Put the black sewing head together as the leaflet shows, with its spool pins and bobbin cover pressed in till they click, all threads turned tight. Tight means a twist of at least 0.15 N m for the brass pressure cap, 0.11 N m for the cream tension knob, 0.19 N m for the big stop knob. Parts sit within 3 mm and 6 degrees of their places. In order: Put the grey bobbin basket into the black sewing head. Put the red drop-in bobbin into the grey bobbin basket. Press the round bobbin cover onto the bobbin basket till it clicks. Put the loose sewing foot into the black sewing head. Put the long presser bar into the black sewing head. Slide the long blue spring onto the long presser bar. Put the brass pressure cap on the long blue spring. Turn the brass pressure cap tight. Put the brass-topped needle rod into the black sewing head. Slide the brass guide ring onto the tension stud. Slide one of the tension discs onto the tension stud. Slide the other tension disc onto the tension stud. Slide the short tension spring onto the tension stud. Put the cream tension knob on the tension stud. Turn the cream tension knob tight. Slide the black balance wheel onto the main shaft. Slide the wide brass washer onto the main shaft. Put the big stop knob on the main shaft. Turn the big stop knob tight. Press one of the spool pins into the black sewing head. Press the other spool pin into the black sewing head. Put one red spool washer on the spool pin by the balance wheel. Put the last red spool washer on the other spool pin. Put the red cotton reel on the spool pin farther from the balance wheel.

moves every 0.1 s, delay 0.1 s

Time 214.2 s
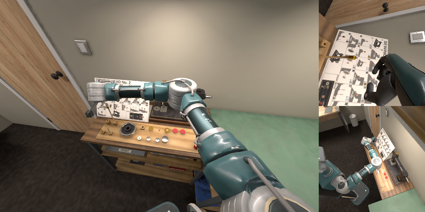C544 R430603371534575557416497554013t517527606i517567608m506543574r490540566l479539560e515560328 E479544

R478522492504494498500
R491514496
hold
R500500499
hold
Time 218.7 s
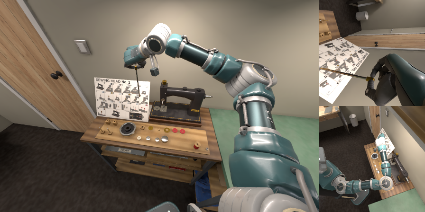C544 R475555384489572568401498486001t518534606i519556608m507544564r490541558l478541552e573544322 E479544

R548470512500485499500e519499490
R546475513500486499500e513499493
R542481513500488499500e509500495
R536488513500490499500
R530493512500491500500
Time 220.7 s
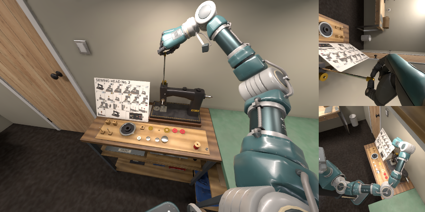C544 R507547396469573561410499456001t518534606i519556608m507544564r490541558l478541552e580546318 E479544

R500500499
hold
hold
hold
R499499497
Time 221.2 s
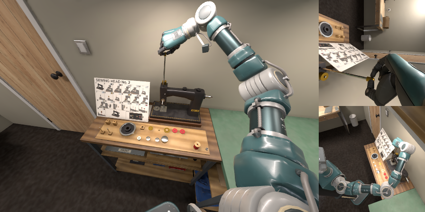C544 R507547396469573561410499456001t518534606i519556608m507544564r490541558l478541552e580546318 E479544

hold
R500499497
Rt499504498r500501500
hold
hold
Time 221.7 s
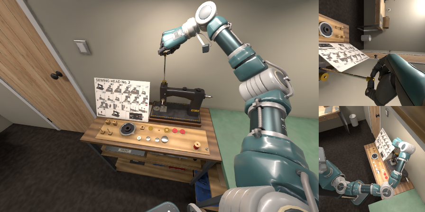C544 R507547396469573561410499456001t518534606i519556608m507544564r490542558l478541552e580546318 E479544

R499501498
R499503498
R499505498
R500504498
R500503498
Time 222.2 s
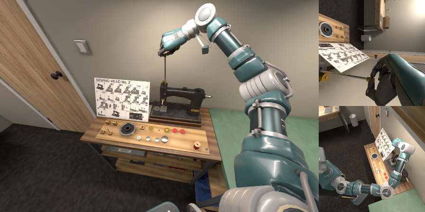C544 R507549396469573561410499456001t517534606i519556608m507544564r490542558l478541552e581547318 E479544

hold
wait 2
R499499498
R499498498
R499497498
R499496498
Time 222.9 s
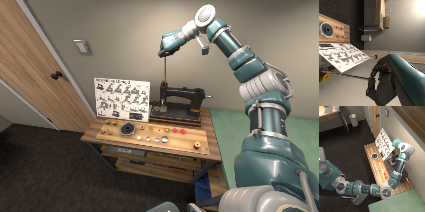C544 R507549396469573561410499456001t517534606i519556608m507544564r490542558l478541552e581547318 E479544

R499496498
R499497498
hold
R499498498
hold
hold
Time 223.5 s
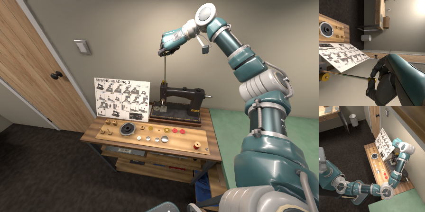C544 R507548396469573561410499456001t517534606i519556608m507544564r490542558l478541552e581547318 E479544

R498499497
R497500497
R496500496
R496500496
R496499496
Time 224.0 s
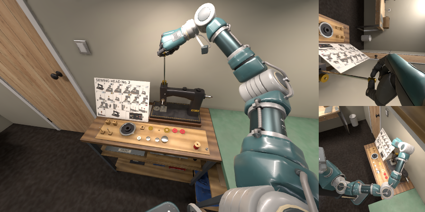C544 R506548395469573561410499456001t517534606i519556608m507544564r490542558l478541552e581547318 E479544

R496499497
hold
hold
hold
R500501498
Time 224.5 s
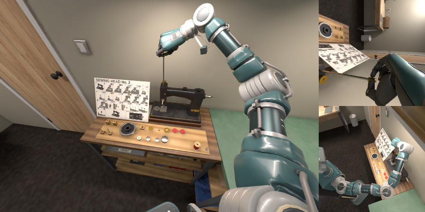C544 R505548395469573561410499456001t517534606i519556608m507544564r490542558l478541552e581547318 E479544

R500503498
R500504498
R500503498
R499502498
Re500498500
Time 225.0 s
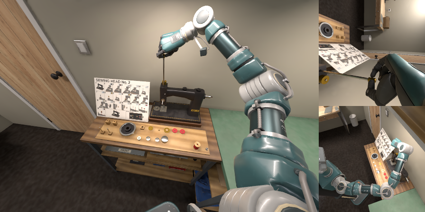C544 R505550395469573561410499456001t517534606i519556608m507544564r490542558l478541552e581548318 E479544

Rt502504498
hold
R500500498
R502506498
R503515499
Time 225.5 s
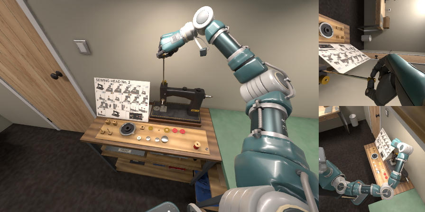C544 R505551395469573561410499456001t518534606i519556608m507544564r490542558l478541552e582548317 E479544

R503527499
R502537499
R501545498e511518493
R499549498e510517493
R499552498
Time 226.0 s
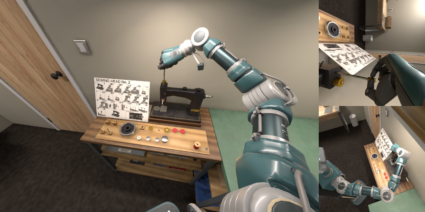C544 R507570395470573561410499456001t518534606i519556608m507544564r490542558l478541552e587555314 E479544

R499551498
R500545498
R500536499
R499523499
R499514498t500503498i500497499
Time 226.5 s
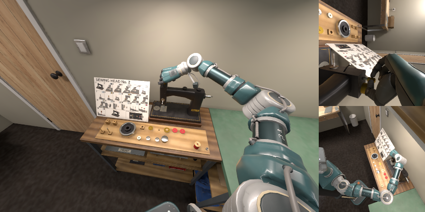C544 R507591394469573561410499456001t519534606i519556608m507544564r490542558l478541552e589563312 E479544

R499506498t500501500i500499500
R499504498t500499500i500501500
Rt500498500
Rt500497500i500503500
Rt499494500i499508500m500499504r500500502l500498502
